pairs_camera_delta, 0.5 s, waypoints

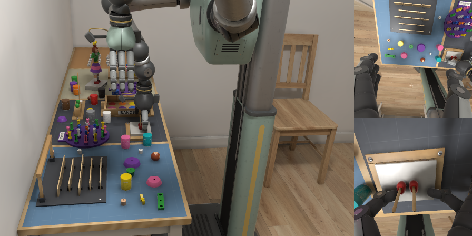R -130 31 1498, -5 89 45, -15 -45 88, 48, tips 0 -34 129, 23 102 129, 0 32 131, -23 103 129. L -158 -119 1090, -5 89 45, -15 -45 88, 126, tips 0 76 145, 23 -74 147, 0 -74 147, -23 -74 147. Base. Camera 723, 5 -89 -44

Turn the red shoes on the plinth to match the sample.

R: position x=+2 y=-2 z=+5 rotation rx=+0.0 ry=+0.0 rz=+0.0 grip=-1 thumb thumb_x=+0 thumb_y=+1 thumb_z=+0 index index_x=+0 index_y=+0 index_z=+0 middle middle_x=+0 middle_y=+0 middle_z=+0 ring ring_x=+0 ring_y=+0 ring_z=+0 | L: position x=+0 y=+0 z=+0 | base forward=+0 left=+0 turn_left=+0.0
